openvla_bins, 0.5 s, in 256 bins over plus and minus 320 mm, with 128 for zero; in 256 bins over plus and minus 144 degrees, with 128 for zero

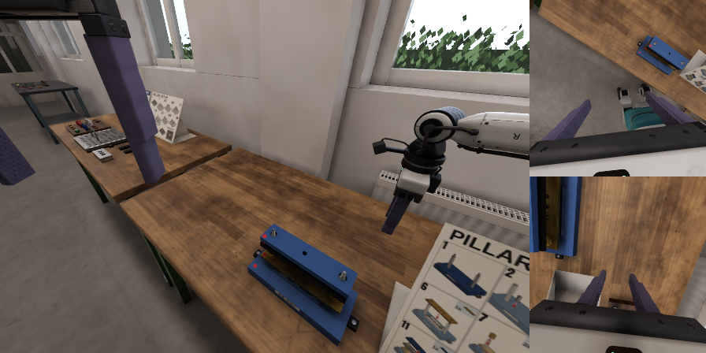R 331 118 506, 0 84 55, 60 -44 67, 54. L -183 -8 192, 0 84 55, 100 -1 2, 128. Base. Camera 528, 0 -84 -55

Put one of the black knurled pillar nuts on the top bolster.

180 141 128 128 127 128 97 128 128 128 128 128 128 255 128 128 128
